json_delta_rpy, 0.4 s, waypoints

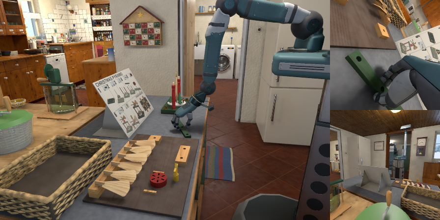R 508 264 17, 18 -15 -97, 67 74 1, 27, tips 15 24 124, 21 65 126, 4 66 125. Base. Camera -15 1165 479, 54 -77 -34, -83 -56 -3

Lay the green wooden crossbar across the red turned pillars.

{"arm": {"position": {"x": -1.7, "y": -3.1, "z": -1.0}, "rotation": {"roll": -0.4, "pitch": 0.4, "yaw": 0.0}, "grip": 0.08, "thumb": {"thumb_x": 1.1, "thumb_y": 18.4, "thumb_z": -5.0}, "index": {"index_x": 0.0, "index_y": -11.7, "index_z": -4.6}, "middle": {"middle_x": 0.0, "middle_y": -5.0, "middle_z": -2.0}}}
